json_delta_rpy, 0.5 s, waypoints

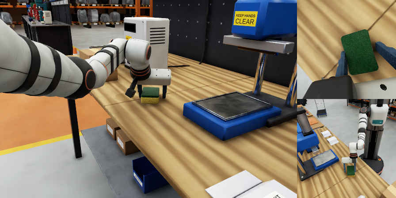R 680 -192 881, 52 11 -85, 22 -98 0, 75. Camera -71 -432 1175, 89 26 -37, 28 -96 1

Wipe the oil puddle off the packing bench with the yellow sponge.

{"arm": {"position": {"x": -19.4, "y": 10.3, "z": 50.1}, "rotation": {"roll": 0.1, "pitch": 0.1, "yaw": 0.0}, "grip": 1.00}}
